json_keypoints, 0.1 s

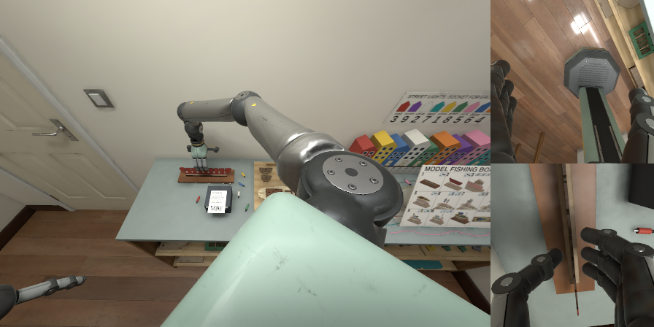R 628 -360 105, -5 5 -100, -62 79 7, 19, tips 0 -20 144, 23 18 147, 0 17 146, -23 18 146. L 432 222 303, 0 0 -100, 0 -100 0, 126, tips 0 76 145, 23 -74 147, 0 -74 147, -23 -74 147. Base. Head -51 49. Camera 106 -61 765, 41 -51 -75, -78 -63 0
{"right": {"points": [633.9, -365.9, 225.0, 640.1, -375.7, 103.9, 615.8, -344.8, 106.6], "thumb": [0.0, -19.7, 144.5], "index": [23.0, 18.1, 146.8], "middle": [0.0, 17.4, 146.2], "ring": [-23.0, 17.9, 146.5]}, "left": {"points": [432.3, 222.5, 423.0, 432.1, 149.4, 303.0, 432.0, 295.5, 303.0], "thumb": [0.0, 75.7, 144.9], "index": [23.0, -74.0, 146.5], "middle": [0.0, -74.0, 146.5], "ring": [-23.0, -74.0, 146.5]}, "base": [0.0, 0.0, 0.000], "head": [-0.889, 0.850]}

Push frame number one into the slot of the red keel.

{"right": {"points": [633.4, -365.5, 245.0, 639.6, -375.3, 123.9, 615.1, -344.1, 126.7], "thumb": [0.0, -20.2, 144.4], "index": [23.0, 17.4, 146.8], "middle": [0.0, 17.5, 146.2], "ring": [-23.0, 17.5, 146.5]}, "left": {"points": [431.9, 222.7, 423.1, 431.8, 149.6, 303.1, 431.7, 295.7, 303.0]}, "base": [-0.1, 0.0, 0.000], "head": [-0.887, 0.850]}
